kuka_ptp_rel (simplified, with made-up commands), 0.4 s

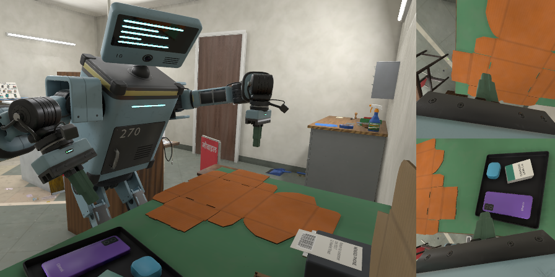R joints 27 65 20 121 79 -86 12, 454 -422 111, 48 26 -84, 25 -96 -15, 0. L joints 127 28 -89 83 -82 97 -124, 564 147 161, 0 0 -100, 0 -100 0, 0. Torso joints 403. Base. Camera 961 -710 358, -57 80 -20, 81 59 4

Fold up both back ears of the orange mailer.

R: PTP_REL {A1 21.94, A2 -5.95, A3 -28.70, A4 0.84, A5 -11.15, A6 -3.68, A7 12.63}
L: PTP_REL {A1 -2.49, A2 2.03, A3 -1.24, A4 -1.29, A5 -2.20, A6 -2.34, A7 -3.66}
L: GRIP(0.4)
